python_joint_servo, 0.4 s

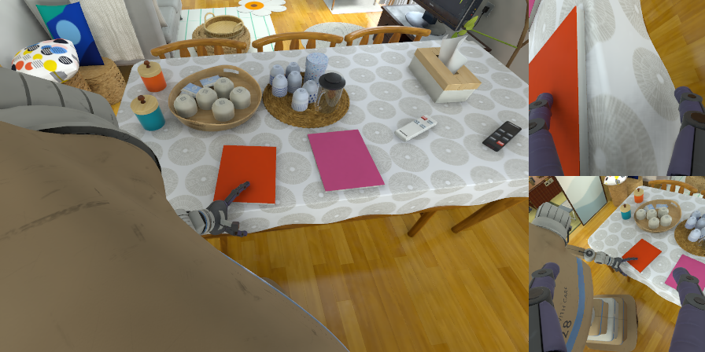R joints 130 28 -75 95 -48 50 -148, 286 15 1328, -15 80 -59, 97 1 -23, 126, tips 0 -74 146, 0 74 147. L joints -45 13 2 108 -3 -11 43, 248 333 685, 77 -3 -64, -56 -50 -66, 126, tips 0 75 146, 0 -81 144. Torso joints 490. Head 47 55. Camera 68 52 1348, 39 41 -82, 73 -68 0
right.servo_j([2.270, 0.487, -1.306, 1.661, -0.834, 0.866, -2.577])
right.gripper.move(0.126)
right.move_thumb(0.000, -0.074, 0.146)
right.move_index(0.000, 0.074, 0.147)
left.servo_j([-0.777, 0.221, 0.040, 1.884, -0.048, -0.197, 0.756])
left.gripper.move(0.126)
left.move_thumb(0.000, 0.075, 0.146)
left.move_index(0.000, -0.081, 0.144)
torso.move(0.490)
head.move(0.820, 0.969)

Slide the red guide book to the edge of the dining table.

right.servo_j([2.270, 0.486, -1.307, 1.659, -0.834, 0.866, -2.578])
left.servo_j([-0.893, 0.102, 0.001, 1.727, 0.130, 0.166, 0.503])
left.gripper.move(0.124)
left.move_index(0.000, -0.062, 0.151)
